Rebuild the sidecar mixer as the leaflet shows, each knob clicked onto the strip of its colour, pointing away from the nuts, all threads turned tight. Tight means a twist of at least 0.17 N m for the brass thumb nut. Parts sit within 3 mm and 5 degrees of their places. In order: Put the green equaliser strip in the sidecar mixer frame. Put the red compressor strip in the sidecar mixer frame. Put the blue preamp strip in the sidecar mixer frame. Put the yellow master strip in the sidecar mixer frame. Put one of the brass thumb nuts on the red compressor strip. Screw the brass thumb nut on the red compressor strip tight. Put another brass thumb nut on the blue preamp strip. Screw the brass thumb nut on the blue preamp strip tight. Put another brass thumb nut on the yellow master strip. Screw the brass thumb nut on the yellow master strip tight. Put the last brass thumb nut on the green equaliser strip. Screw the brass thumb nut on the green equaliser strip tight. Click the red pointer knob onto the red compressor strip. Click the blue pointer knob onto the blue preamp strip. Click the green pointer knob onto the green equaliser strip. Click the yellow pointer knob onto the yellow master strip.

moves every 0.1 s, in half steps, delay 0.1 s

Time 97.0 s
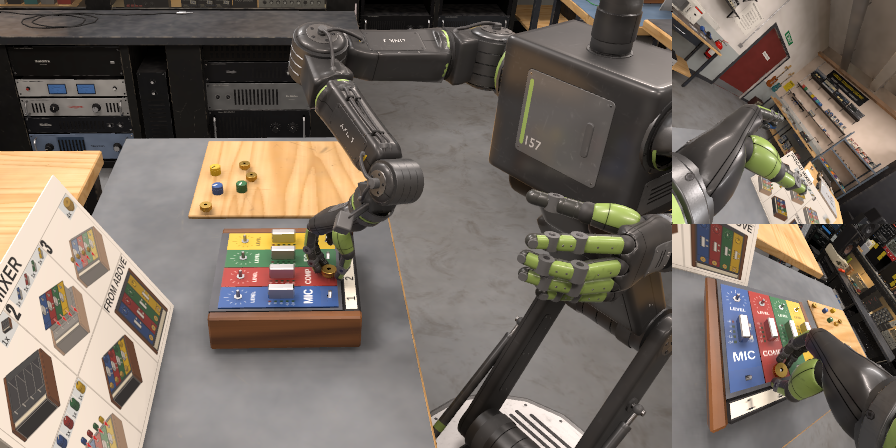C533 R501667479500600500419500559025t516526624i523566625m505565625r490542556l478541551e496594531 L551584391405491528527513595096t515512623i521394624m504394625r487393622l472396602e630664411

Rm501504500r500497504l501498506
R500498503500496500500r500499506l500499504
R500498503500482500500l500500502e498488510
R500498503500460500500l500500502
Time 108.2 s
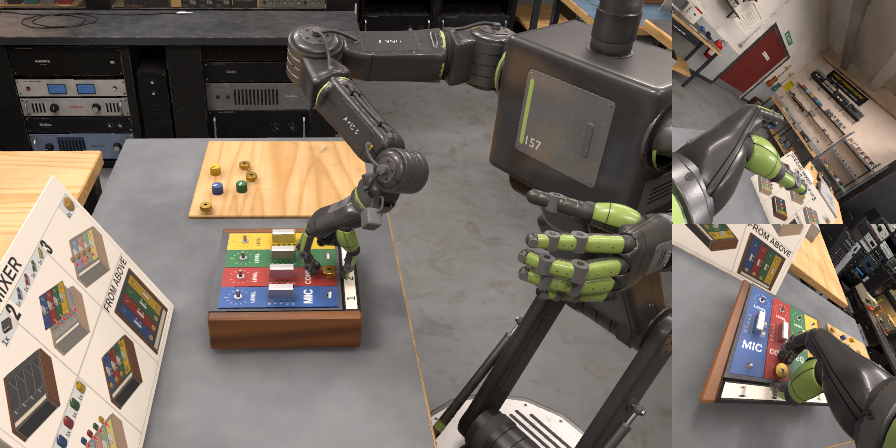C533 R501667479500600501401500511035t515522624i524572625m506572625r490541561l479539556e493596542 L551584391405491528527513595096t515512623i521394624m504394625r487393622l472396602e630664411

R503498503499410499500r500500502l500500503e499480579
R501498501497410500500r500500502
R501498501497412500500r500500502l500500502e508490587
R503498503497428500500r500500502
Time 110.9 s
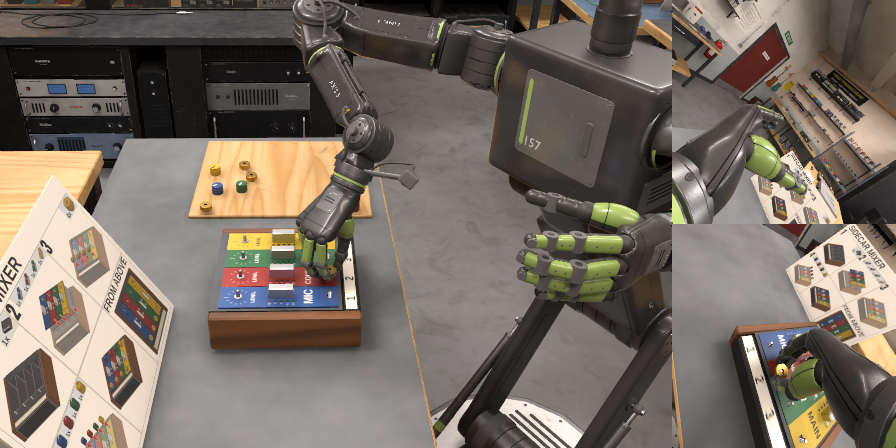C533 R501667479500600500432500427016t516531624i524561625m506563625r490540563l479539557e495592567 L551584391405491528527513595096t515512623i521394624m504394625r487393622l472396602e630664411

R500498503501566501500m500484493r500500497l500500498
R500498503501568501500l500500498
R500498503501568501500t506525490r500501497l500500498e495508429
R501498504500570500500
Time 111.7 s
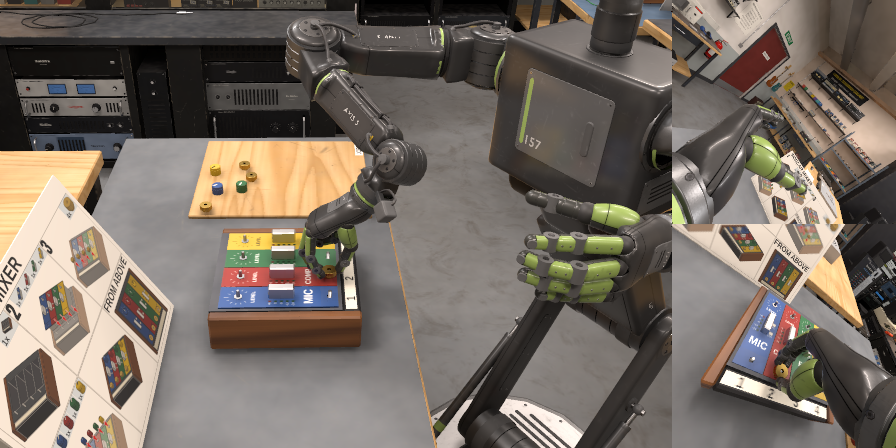C533 R501667479500600500401500513015t509531623i525559625m508563626r490541557l479541552e493596542 L551585391404491528527513595096t515512623i521394624m504394625r487393622l472396602e631664411

R501498504500506500500
hold
Rt513524492i497489496m498484493r500501499
R501498504500494500500t507511497i498495498m499493497r500501500
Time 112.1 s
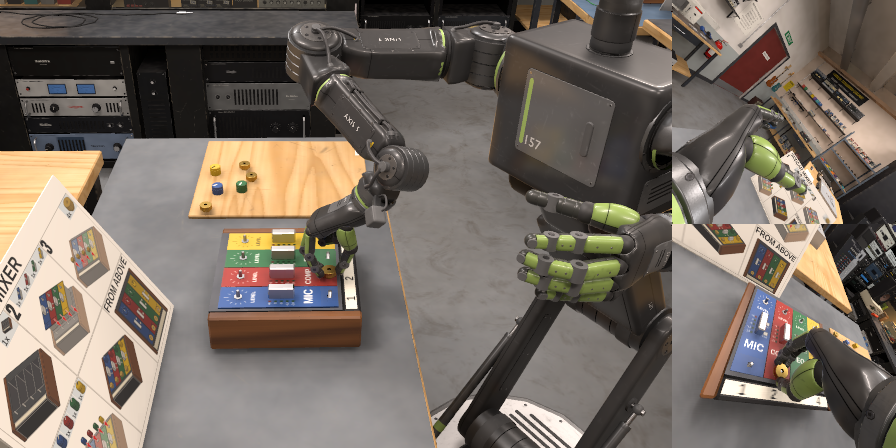C533 R501667479500600500403500522015t509531623i525559625m508563626r490542556l478542551e494596539 L551584391405491528527513595096t515512623i521394624m504394625r487393622l472396602e631664411

R501498504500486500500t500499500i500501500m500501500r500500501
R501498504499462499500t500497500i500503500m500503500r500499501
R501498504500432497500t500496500i500504500m500504500r500499500
R501498504499414499500t502492500i500510500m500508499r500499502l500499501e499482582
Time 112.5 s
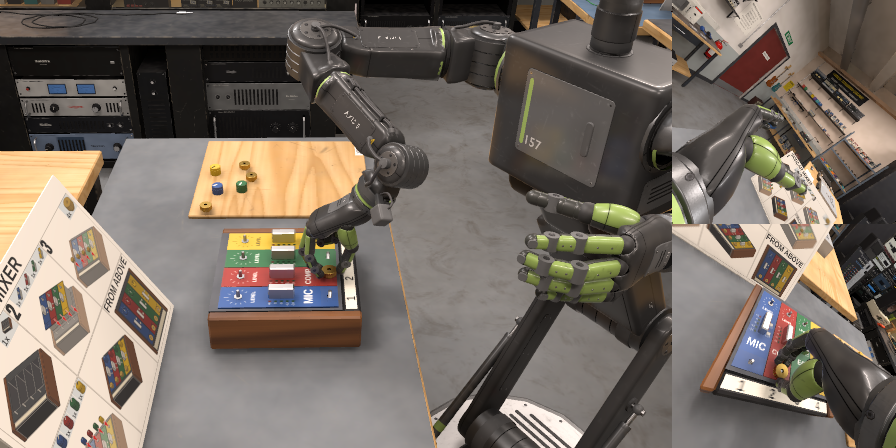C533 R501667479500600500400500508019t509529623i525561625m508565626r490542557l478542551e493596543 L551584391405491528527513595096t515512623i521394624m504394625r487393622l472396602e631664411

R501498504497408500500t504494501i500510500m499505500l501498505
R503498503497408500500t505497501i499507500r500499506l500499504e509490591
R503496500497408500500i499502500l500499503
R503496500497406500500i499499500l500500502e516486577
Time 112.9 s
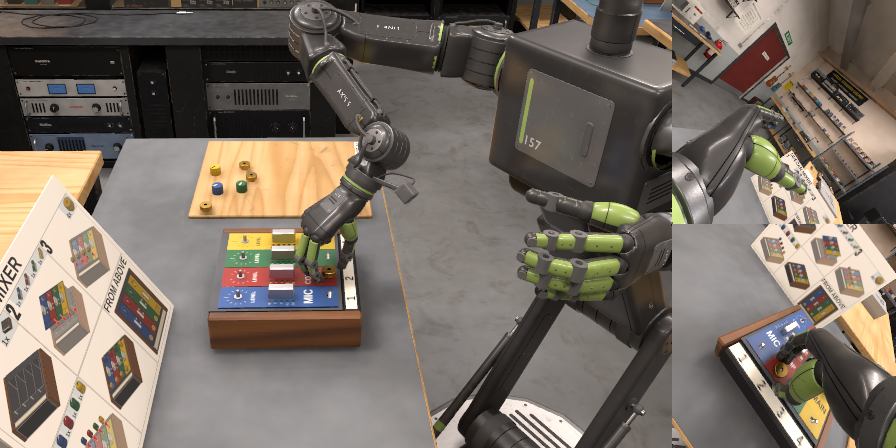C533 R501667480500600501420501439034t513523624i525572625m507572626r491540561l478540555e495593565 L551584392405491528527513595096t515512623i521394624m504394625r487393622l472396602e630664411

R503496500499408499500t501500500r499500502
R503496500497424500500t501500500r499500502l500500502
R501494499496446501500r500500502e507498523
R500494500496468501500m499499499r500500502l500500502
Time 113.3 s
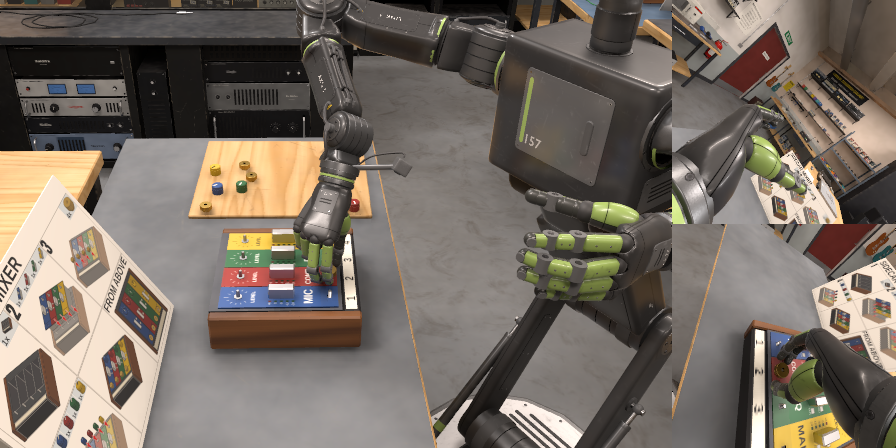C533 R501668480501600502464502407033t514523624i524571625m507571626r490540564l478540557e497589572 L550584391405491528527513595096t515512623i521394624m504394625r487393622l472396602e631664412

hold
Rm499500500r500500501
hold
Rl501499501
hold
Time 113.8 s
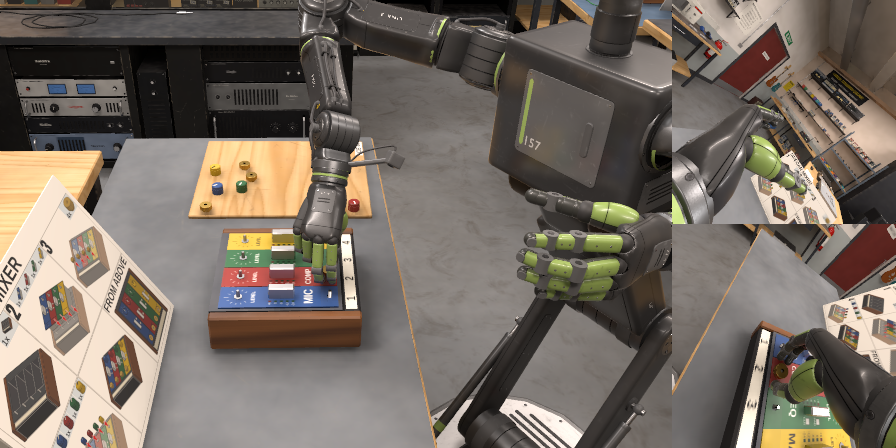C533 R500667480500600500477500403033t515523624i524571625m506571625r490540566l479539559e497590574 L551584391405491528527513595096t515512623i521394624m504394625r487393622l472396602e630664411

Rt500502500i500499500m500497500
R501498499t500505500i500496500m500495500
Rm500495500
Rt500505500i500496500m500495500
R501498501t500504500i500496500m500495500
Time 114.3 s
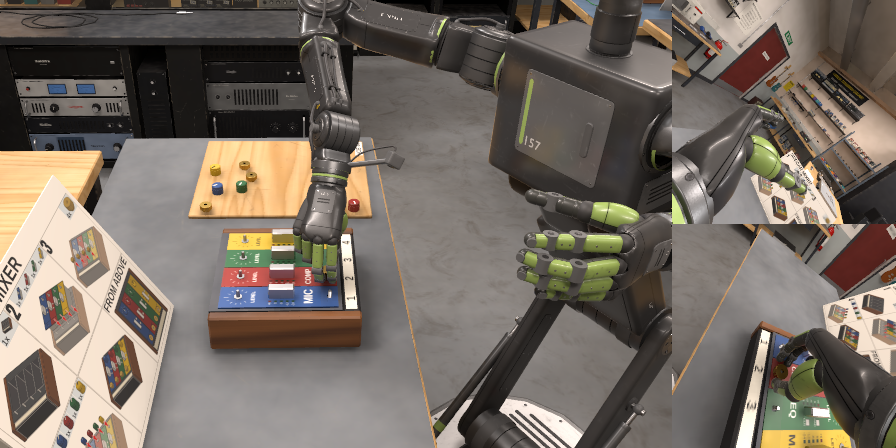C533 R500667479500600500477500403024t515527624i524567625m506566625r490540566l479539560e497590574 L551584391405491528527513595096t515512623i521394624m504394625r487393622l472396602e630664411

Rt500502500i500496500m500495500
Rt500499500i500496501m500499500
Ri500496500
Ri500495500
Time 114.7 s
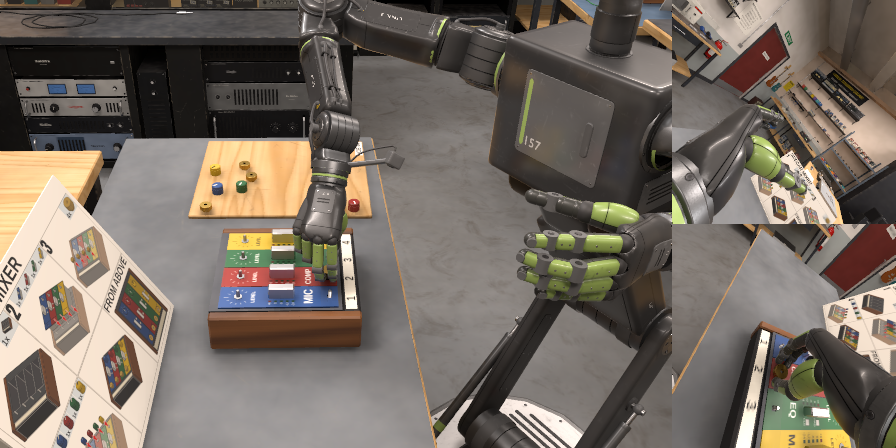C533 R500667479500600500477500403021t515527625i524561626m506564626r490540566l479539560e497590574 L551584391405491528527513595096t515512623i521394624m504394625r487393622l472396602e630664411

Rt500502499i500497499m500498499
Rt501513497i499494498m500493497r500500499l500500499
Rt502521494i498491497m500490496r500500497l501500497
Rt502521494i498490497m500490496
R503498503500520500500m500490496r500500497l501500497
R503498503503548500500t501519494i498490496r500500497l500500497
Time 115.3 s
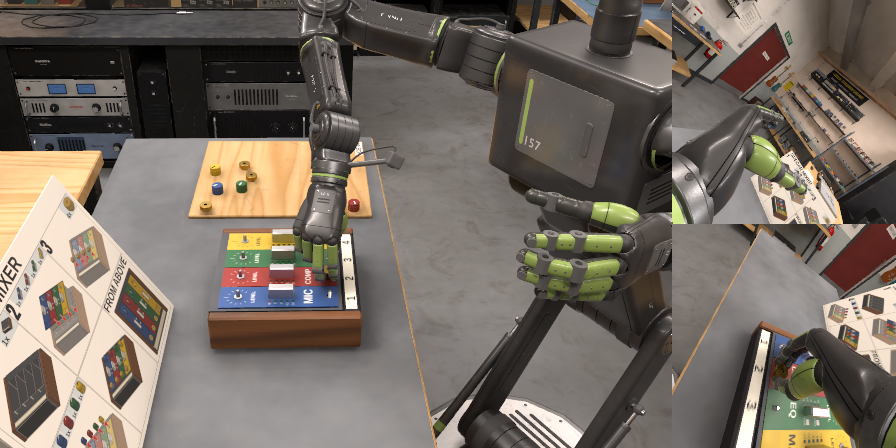C533 R500667479500600500476500403016t515530624i524560625m506563625r490540563l479539557e497590574 L551584391405491528527513595096t515512623i521394624m504394625r487393622l472396602e630664411

R501498501501564501500
R500498503500570500500t504520493i497489496m499487495r500500497l500500498
R498496504500570500500t507523492i497489496m499486494r500500497l500501498
R497498503501570501500t510526490i497488495m499483492l500501498e488506438
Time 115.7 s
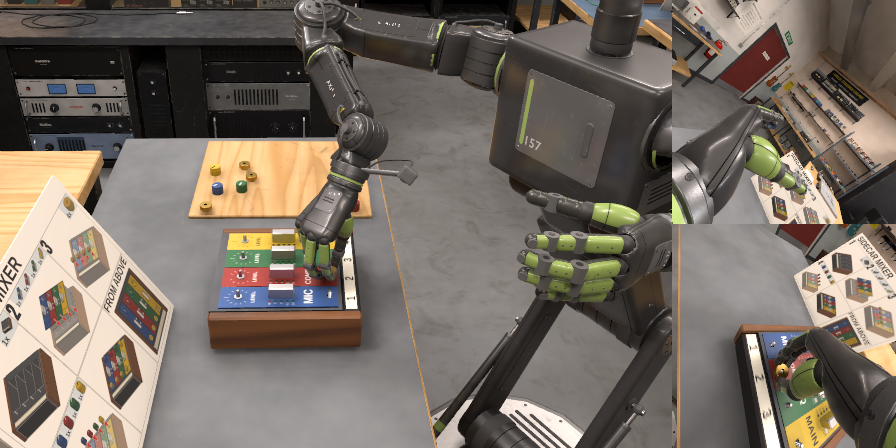C533 R501667479501600500434501425015t509531624i524559625m506564626r490540560l479539554e496594570 L551584391405491528527513595096t515512623i521394624m504394625r487393622l472396602e630664411

R497498503501570501500t512526490r500501498l500501498
R495498507501570501500i497490496
R497498508501552501500m498481491l500501499
Rt500522491m498479490r499501499
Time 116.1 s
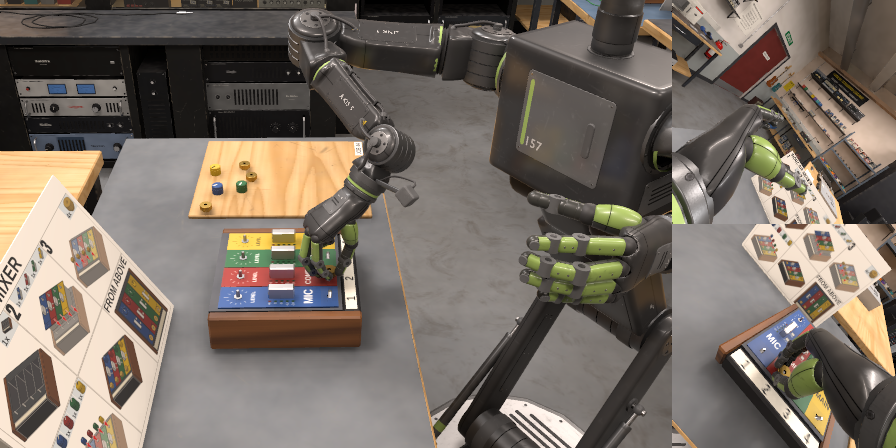C533 R501667478500600499406500465006t521538622i523554623m507565626r490541558l478540552e493596557 L551585390404491528527513595096t515512623i521394624m504394625r487393622l472396602e630664411

R498498515t495515493i499492497m498484493l500501499
hold
Rt496515494m499485494r500501499
R502502514504502499500t495509497i499495498m500488495r500501501l500500501
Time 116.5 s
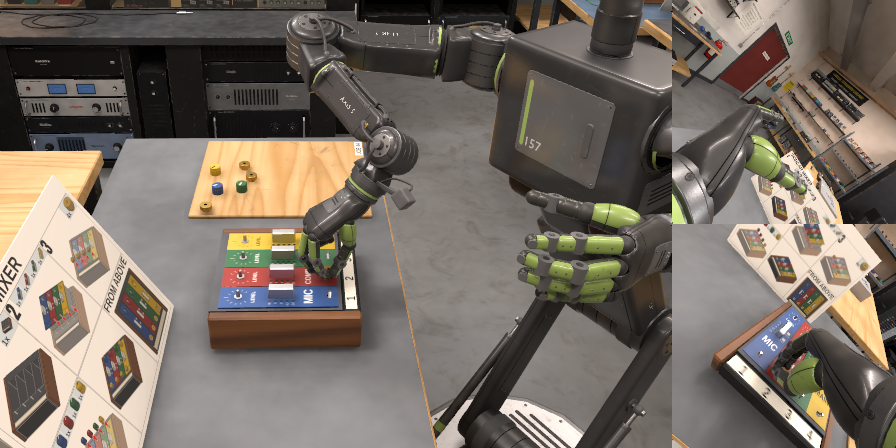C533 R500666478499600498405499470000t525544620i523554624m506562625r490541557l478541551e493597554 L551584391405491528527513595096t515512623i521394624m504394625r487393622l472396602e630664411

Rt493495502i500505501m500498498r500498503l501498503
Rt491482503i501514501m500507499r500499506l501498505
Rt490478504i500514502m500509500l501498507
Rt488475504i500512501m500509500r500500503
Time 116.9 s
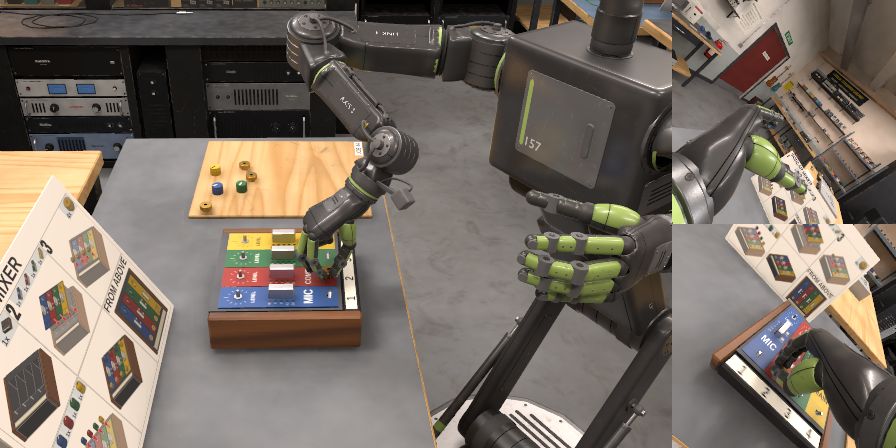C533 R500666478500600499404499471010t524539621i524563625m506565625r490540561l479539555e493597554 L551584391405491528527513595096t515512623i521394624m504394625r487393622l472396602e630664411

Rt489481502r500500502
Rt497495500m500501500r500500502
Rt501502500r500500502l500500501
Rt502505500r500500502
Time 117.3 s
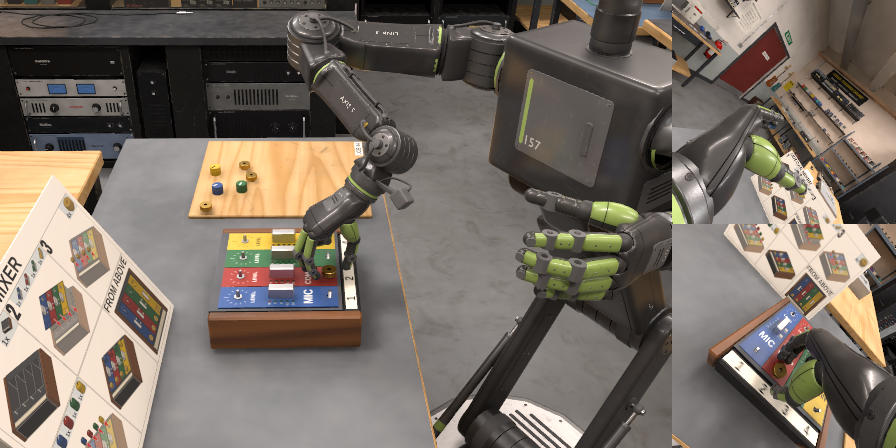C533 R500667480500600500404500471039t513518624i524571625m506572625r490540564l479539559e493597554 L550584392405491528527513595096t515512623i521394624m504394625r487393622l472396602e630664411

R501496501
R501494501t501502500r500500501
R501492501e500492500
R497474508499498501500e502478511
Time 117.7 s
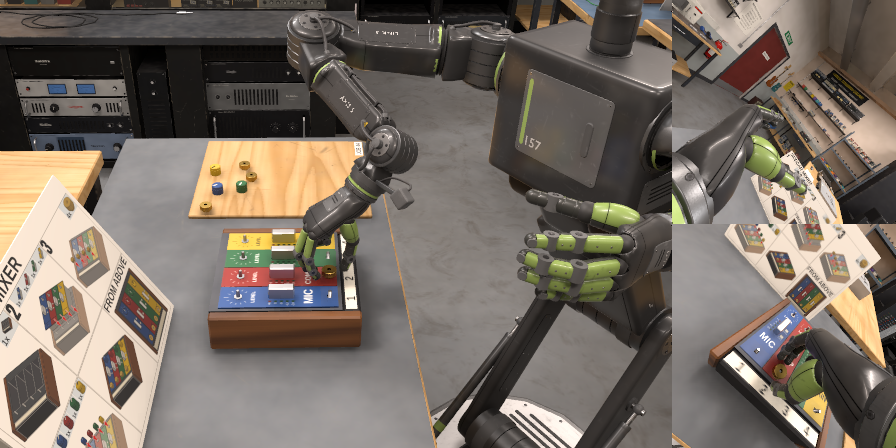C533 R500666479500600500404500471034t515522624i524571625m506572625r490540566l479539560e493596554 L551584391405491528527513595096t515512623i521394624m504394625r487393622l472396602e630664411

R489450515499494501500t500499500i500501500m500501500
R468448539497488503500
R444462567497478506500i500501500
R429476586495472507500t500499500
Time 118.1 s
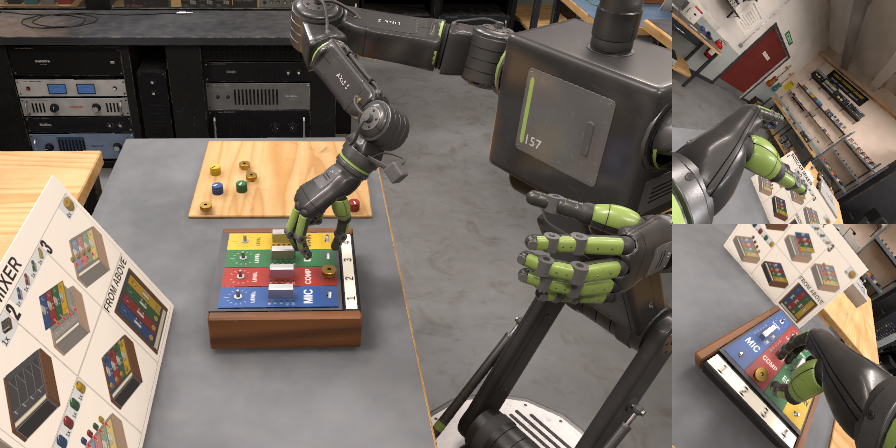C533 R495657485498600499407498464036t515521624i524572625m506572625r490540566l479539560e494592563 L551585391405491528527513595096t515512623i521394624m504394625r487393622l472396602e631664412

R425486590495472507500
R425492590500472506500
R426494588503470503500
R428494587503470503500
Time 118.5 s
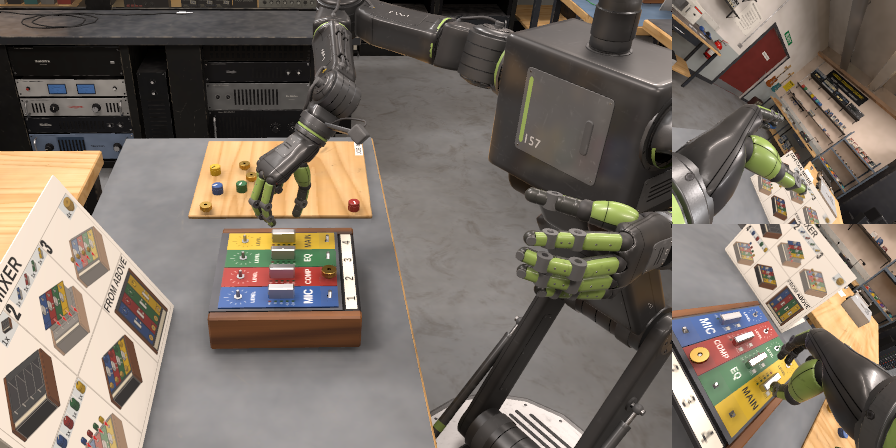C533 R478655505494600497417494445037t515521624i524572625m506573625r490540566l479539560e506595593 L550584392405491528527514595096t515512623i521394624m504394625r487393622l472396602e631664412

R426496588503470503500
R427498590503470503500
R429500591503470503500
R430502593504470502500
